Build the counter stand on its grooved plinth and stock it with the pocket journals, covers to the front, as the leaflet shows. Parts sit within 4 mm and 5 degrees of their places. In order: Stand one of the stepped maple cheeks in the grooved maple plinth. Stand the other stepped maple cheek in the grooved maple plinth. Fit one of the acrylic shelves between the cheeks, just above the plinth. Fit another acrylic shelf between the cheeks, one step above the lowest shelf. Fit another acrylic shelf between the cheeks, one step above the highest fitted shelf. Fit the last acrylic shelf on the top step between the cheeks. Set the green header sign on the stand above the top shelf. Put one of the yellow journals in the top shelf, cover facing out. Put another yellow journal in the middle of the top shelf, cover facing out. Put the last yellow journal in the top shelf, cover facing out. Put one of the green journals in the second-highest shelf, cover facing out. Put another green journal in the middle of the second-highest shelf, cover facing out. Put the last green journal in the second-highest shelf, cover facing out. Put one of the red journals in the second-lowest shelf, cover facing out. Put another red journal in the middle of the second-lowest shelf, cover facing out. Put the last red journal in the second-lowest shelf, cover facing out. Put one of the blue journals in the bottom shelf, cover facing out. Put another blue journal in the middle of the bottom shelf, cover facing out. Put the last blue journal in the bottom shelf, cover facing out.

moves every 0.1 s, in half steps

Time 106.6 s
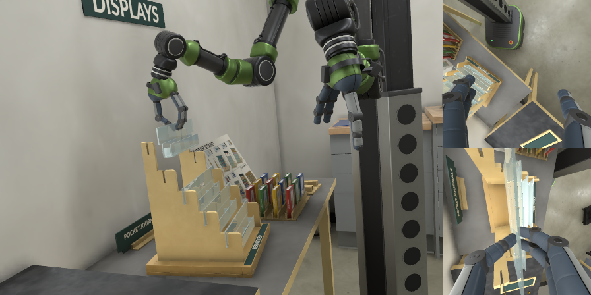C509 R459529548523597490594475478000t500492644i512508645m488507646e528495601 L553530455495597526520526406126t500575645i512426647m488426647e590510525

R501536503
R502532505
R504524508
R504516512
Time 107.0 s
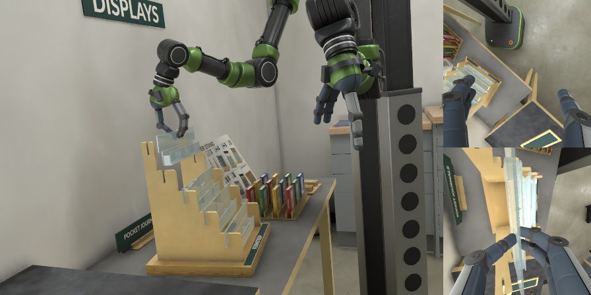C509 R459534548522597489594476477000t500492644i512508645m488507646e530496602 L553530455495597526520526406126t500575645i512426647m488426647e590510525

R504512512
R503510510502500501500
R502510505
R503510503
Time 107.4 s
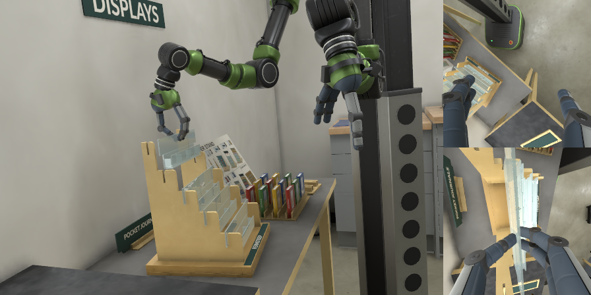C509 R459536549522597489594476476000t500492644i512508645m488507646e530497603 L553530455495597526520526406126t500575645i512426647m488426647e590510525

R503516499503500499500
R501524496504500500500
R500530496505500498500
R500534496505500498500
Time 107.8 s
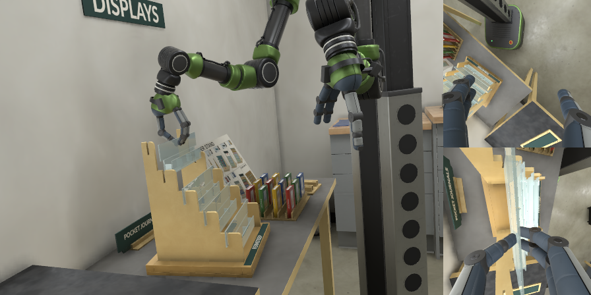C509 R459540548522597491594476476000t500492644i512508645m488507646e530496602 L553530455495597526520526406126t500575645i512426647m488426647e590510525

R501532498
R500528500
R501524503
R501522503
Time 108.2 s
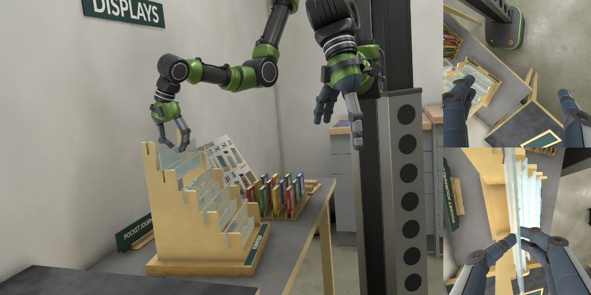C509 R459545548523597493594476476000t500492644i512508645m488507646e530496602 L553530455495597526520526406126t500575645i512426647m488426647e590510525

R503528503
R503534503
R504538501
R504538501
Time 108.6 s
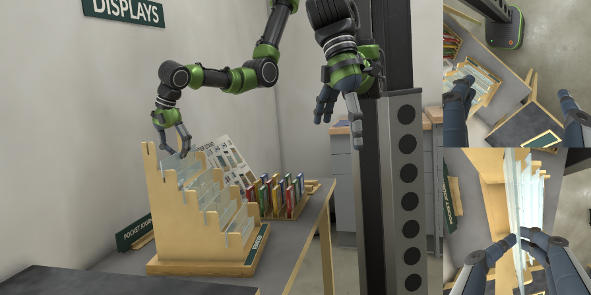C509 R459550548523597493594476476000t500492644i512508645m488507646e530496602 L553530455495597526520526406126t500575645i512426647m488426647e590510525

R504526501
R503514503
hold
hold
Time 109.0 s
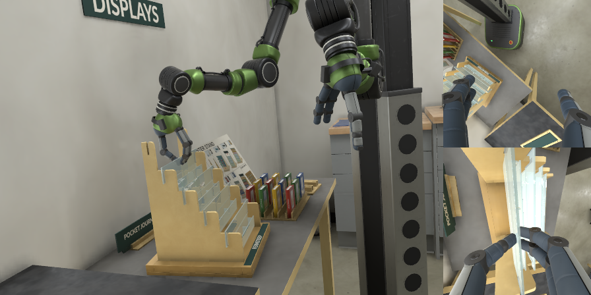C509 R459554548523597493594476476000t500492644i512508645m488507646e530496602 L553530455495597526520526406126t500575645i512426647m488426647e590510525

hold
Rt500509496i500493497m500491496
Rt500501500i500499500m500499500
R501494503t500499500i500501500m500501500
R501488503t500498500i500503500m500503500
R499470504t500497499i500504499m500504499
R496450505t500492500i500508500m500509500
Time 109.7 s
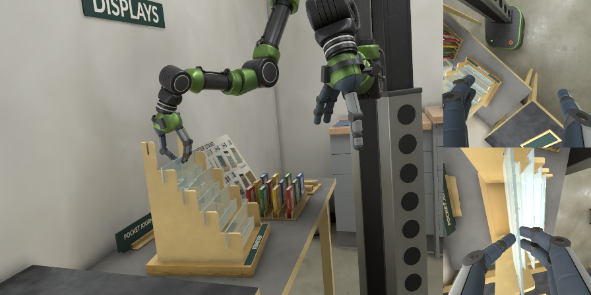C509 R459553548523597493594476476005t500489645i512511645m488510646e530496602 L553530455495597526520526406126t500575645i512426647m488426647e590510525

R490430511499502502500t500488500i500510501m500512500
R481422523499502504500
R459434553494504504500i500505501
R437458583491504507500m500502500
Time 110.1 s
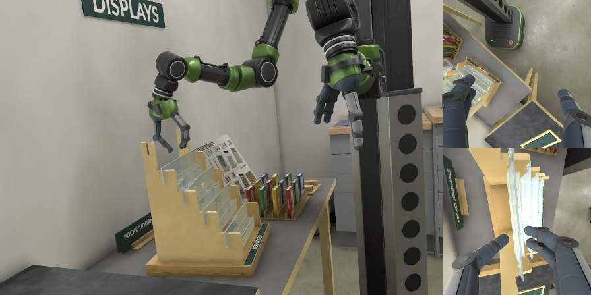C509 R456542550521597492594477475026t500478645i512520646m488521647e529496603 L553530455495597526520526406126t500575645i512426647m488426647e590510525

R421486609489504507500
R416508623488504504500i500501500
R424524632484506503500t500500501
R437534637482510504500
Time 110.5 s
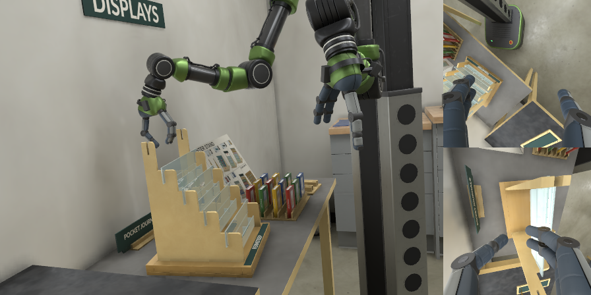C509 R443541568519597484594478474028t500477645i512522647m488522647e525497611 L553530455495597526520526406126t500575645i512426647m488426647e590510525

R459540640477514511500
R479538637476518519500
R492532619480516518500
R498524593487514517500
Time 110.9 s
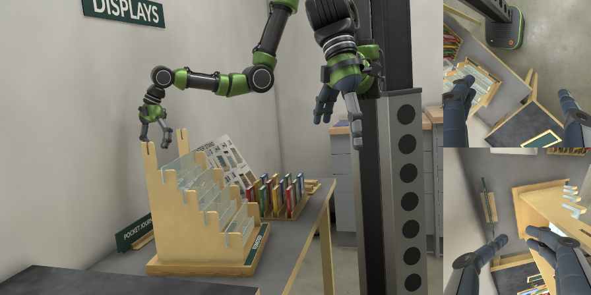C509 R437547589511595471593480469028t500477646i512522647m488522647e531502622 L553530455495597526520526406126t500575645i512426647m488426647e590510525

R497514559
hold
hold
hold
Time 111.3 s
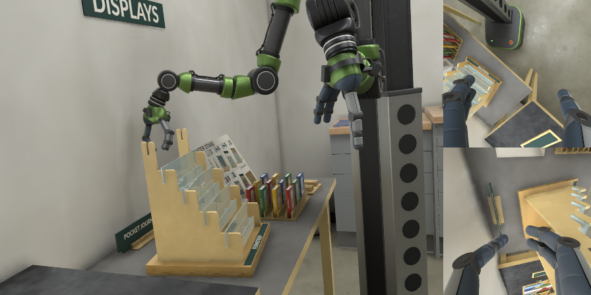C509 R436549596506595469593483466028t500477646i512522647m488522647e534503626 L553530456495597525520526406126t500575645i512426647m488426647e590510525

hold
hold
hold
hold
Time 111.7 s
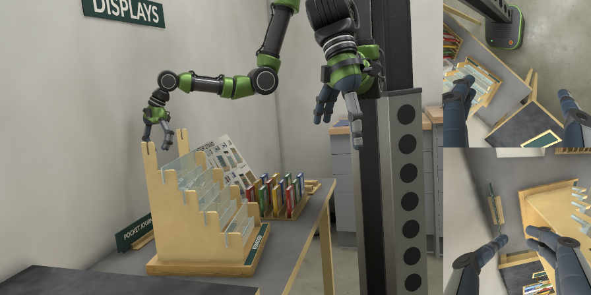C509 R436549596505595469593484466028t500477646i512522647m488522647e534503626 L553530455495597526520526405126t500575645i512426647m488426647e590510525

R502502501 L502502501
R502510501e498510499 L502510501e500510500
R502522501e498524499 L502522501e500524500
R502538501e498540499 L501538503e498540499
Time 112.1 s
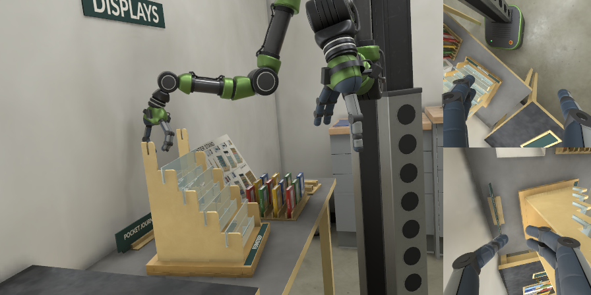C509 R436551596505595469593484466028t500477646i512522647m488522647e534504626 L553532455495597525520526405126t500575645i512426647m488426647e591511526

R502552501e498550499 L501552503e500550500
R502564501e498556499 L501564503e503556503
R502566501e500558500 L502566501e501558503
R502562501e498558499 L502562501e501558503
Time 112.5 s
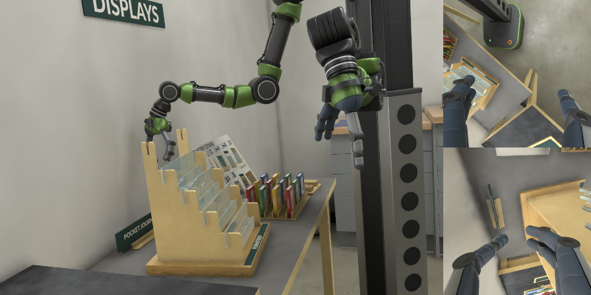C509 R436559596506595469593483466028t500477646i512522647m488522647e534513626 L553540456495597525520526405126t500575645i512426647m488426647e591519526

R501558503e498556499 L504558501e500558500
R501556503e498556499 L504556501e500558500
R501556503e498556499 L504556501e500558500
R502556501e498556499 L502558501e500558500
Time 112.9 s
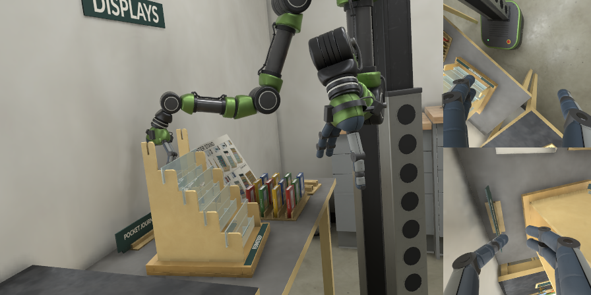C509 R436570596506595469593483466028t500477646i512522647m488522647e534522626 L553551456495597525520526405126t500575645i512426647m488426647e591528526

R502554501e498556499 L502554501e499558497
R502558501e498556499 L501558503e500558500
R502556501e498556499 L501556503e500558500
R502556501e498556499 L502554501e500558500
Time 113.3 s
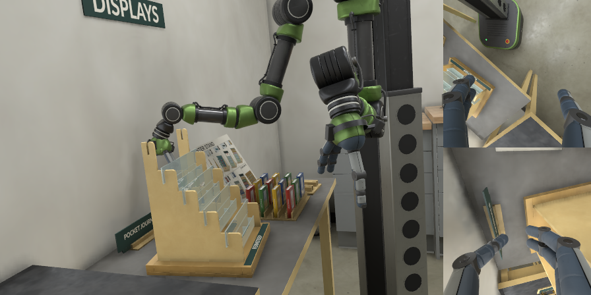C509 R436579596506595469593483466028t500477646i512522647m488522647e534531626 L553560456495597526520526406126t500575645i512426647m488426647e591538526

R502554501e498556499 L502554501e499556497
R502552501e498556499 L502552501e499556497
R502552501e498556499 L502554501e499556497
R502552501e498556499 L502552501e499556497
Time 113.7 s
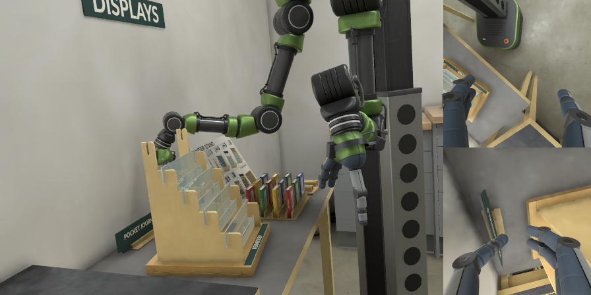C509 R436586596506595469593483466028t500477646i512522647m488522647e534540626 L553567456495597526520526406126t500575645i512426647m488426647e591546526

R502546501e498556499 L502546501e498556495
R501536503e498548499 L502536501e496550494
hold
hold
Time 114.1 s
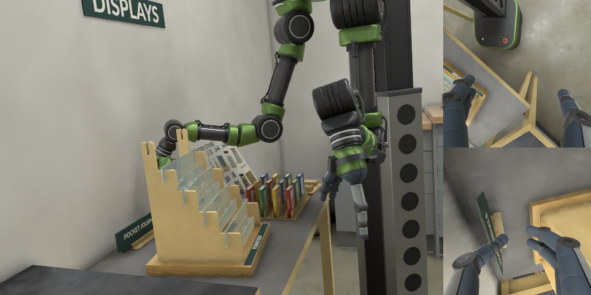C509 R436594596505595469593484466028t500477646i512522647m488522647e534548626 L553575456495597526520526406126t500575645i512426647m488426647e590554525

hold
hold
R487500489497500501500
R471500474494502504500
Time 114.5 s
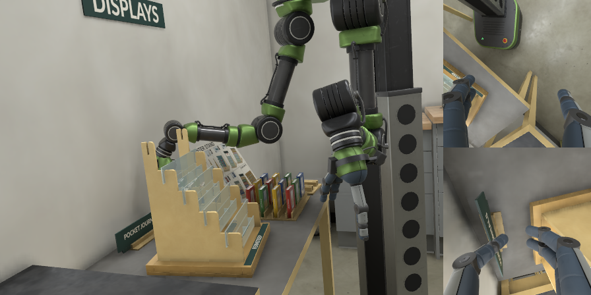C509 R435594595505595468593484466028t500477646i512522647m488522647e533548625 L553575455495597525520526405126t500575645i512426647m488426647e590555525

R445494454488504508500
R426490441485506512500
R417490435488506510500
R420498439
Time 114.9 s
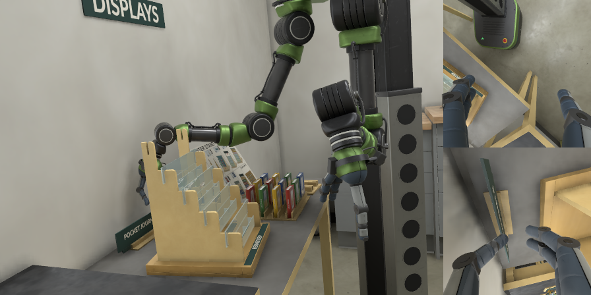C509 R424593586500593462593486465028t500477646i512522647m488522647e526544623 L553575455495597525520526405126t500575645i512426647m488426647e590555525

R438512454
R459524468500502500500
R478522483
R492514493500502500500
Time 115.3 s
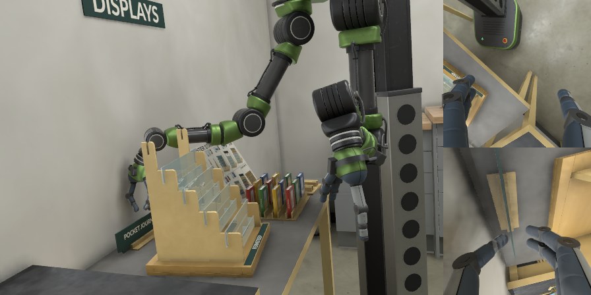C509 R417596580499592462592486464028t500477646i512522647m488522647e517539619 L553575455495597526520526405126t500575645i512426647m488426647e590555525

R498504499
hold
hold
R499520504502500505500t500505500i500496500m500496500
R496544505504500508500t500506500i500495500m500495500
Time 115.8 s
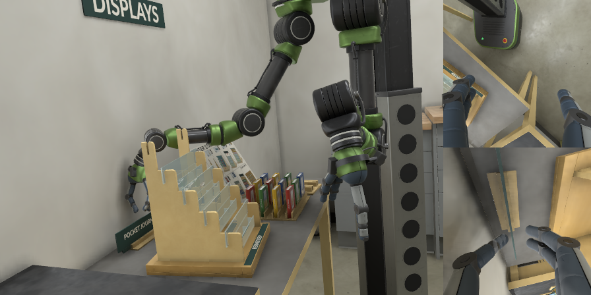C509 R417597580499592462592486464028t500477646i512522647m488522647e517538619 L553575455495597526520526406126t500575645i512426647m488426647e590555525

R493570506t500506500i500495500m500495500
R493584506t500506500i500495500m500495500
R494578504t500506500i500495500m500495500
R499564504t500506500i500495500m500495500
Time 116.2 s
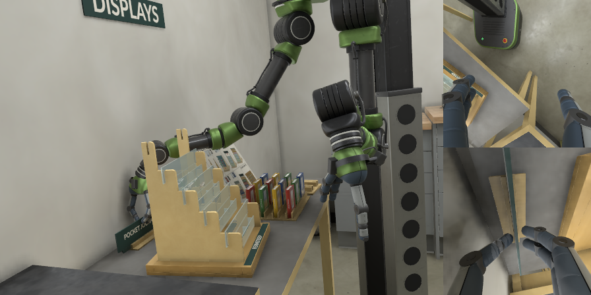C509 R415609581496593463592489464012t500486646i512515647m488515647e515537618 L553575455495597526520526406126t500575645i512426647m488426647e590555525

R499538502t500506500i500495500m500495500
Rt500506500i500495500m500495500
Rt500505500i500495500m500495500
Rt500501500i500495500m500499500
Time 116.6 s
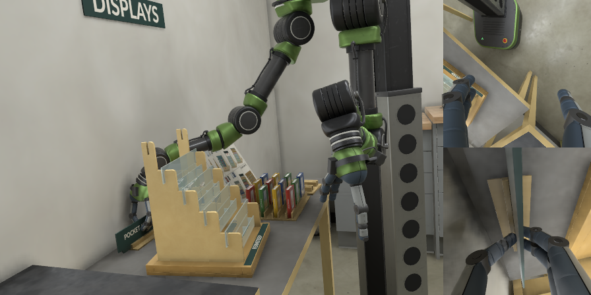C509 R415614581496593463592489463002t500492646i512510647m488511647e514536618 L553575455495597525520526405126t500575645i512426647m488426647e590555525

Rt500505497i500497498m500497498
Rt500511494i500493496m500492496
Rt500517491i500489494m500488494
R502496501i500488495m500488495
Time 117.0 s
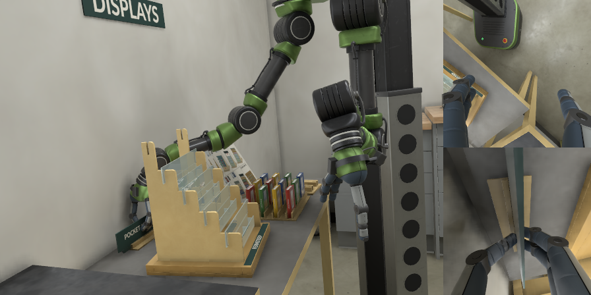C509 R415614581496593463592489463000t500493645i512509646m488510646e514536618 L553575455495597526520526406126t500575645i512426647m488426647e590555525

R502482501m500488495
R502466501
R502452501499500502500
R504446501497498503500
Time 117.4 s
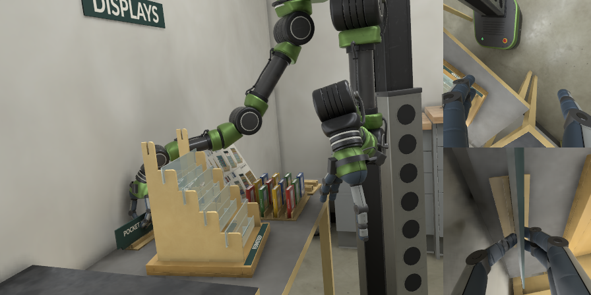C509 R415611581496593463592490463000t500494645i512509646m488510646e515537618 L553575455495597526520526405126t500575645i512426647m488426647e590555525

R508442501493494506500
R515438499491490507500
R525432496488486510500
R533420491485484512500
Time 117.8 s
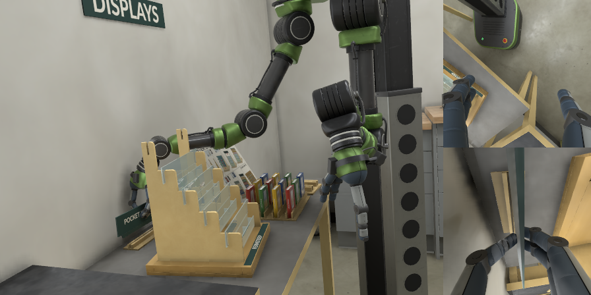C509 R417601581494591459594492468000t500494645i512509646m488510646e520541620 L553575455495597526520526406126t500575645i512426647m488426647e590555525

R543402488483482511500
R550386485482482513500
R552372481483480511500
R551366478484480509500
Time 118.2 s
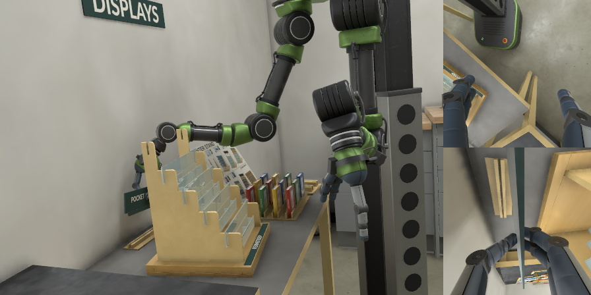C509 R423585578492587451597496477000t500494645i512509646m488510646e528545623 L553575455495597526520526406126t500575645i512426647m488426647e590555525

R540358472488482504500
R531356469494486500500
R516354461501490498500
R509354459505492498500
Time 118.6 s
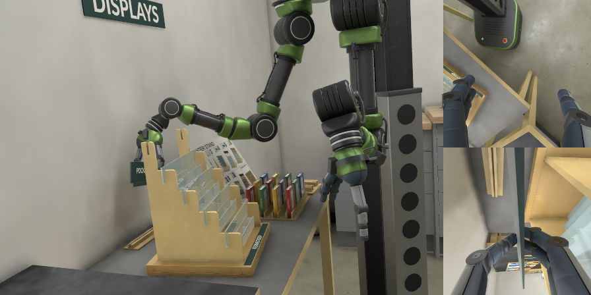C509 R429563573495584446599497486000t500494645i512509646m488510646e527545622 L553575456495597525520526405126t500575645i512426647m488426647e590555525

R511356453508492501500
R520358452508490503500
R537362447505492504500
R551368449503494503500
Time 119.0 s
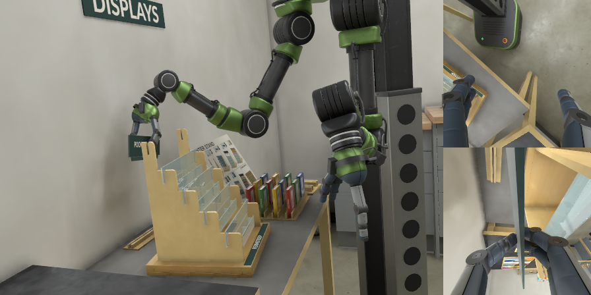C509 R431540566496586450599498490000t500494645i512509646m488510646e519539616 L553575455495597526520526405126t500575645i512426647m488426647e590555525

R566376443504500501500
R575384440508506496500
R580398438510514489500
R580418440513522483500
